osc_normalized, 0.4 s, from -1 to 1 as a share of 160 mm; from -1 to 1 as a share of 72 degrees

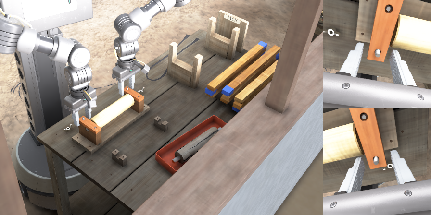R 495 -63 95, 0 0 -100, 28 -96 0, 46. L 426 164 94, 0 0 -100, 27 -96 0, 46. Base. Camera 1535 -482 1164, -59 44 -67, 56 83 6

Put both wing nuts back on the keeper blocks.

[-0.009, -0.008, 0.134, 0.000, 0.000, 0.000, -0.12, -0.007, 0.019, 0.129, 0.000, 0.000, 0.000, -0.12, 0.000, 0.000, 0.000]
